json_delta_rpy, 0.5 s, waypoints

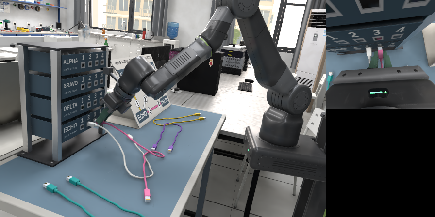R 702 258 93, 56 -10 -82, -18 -98 0, 13. Camera 375 1061 414, 15 -94 -29, -98 -18 11

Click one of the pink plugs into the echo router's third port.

{"arm": {"position": {"x": 13.1, "y": -2.1, "z": -0.6}, "rotation": {"roll": -0.1, "pitch": -0.1, "yaw": 0.0}, "grip": 0.00}}
